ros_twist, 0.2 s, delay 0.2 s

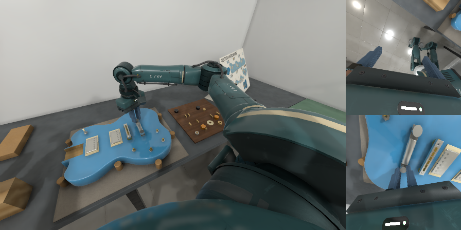R 503 -218 70, 0 0 -100, -25 97 0, 17. L 279 369 339, 0 0 -100, 0 -100 0, 110. Base. Head -43 39. Camera 92 -59 422, 56 -53 -63, -69 -73 0

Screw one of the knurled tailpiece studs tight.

right_twist: {linear: {x: 0.000, y: 0.000, z: 0.000}, angular: {x: -0.03, y: -0.01, z: -2.15}}
right_gripper: {position: 0.000}
left_twist: {linear: {x: 0.000, y: 0.000, z: 0.000}, angular: {x: 0.00, y: 0.00, z: 0.00}}
left_gripper: {position: 0.110}
cmd_vel: {linear: {x: 0.000, y: 0.000}, angular: {z: 0.00}}
head: {pan: 0.00, tilt: 0.00}
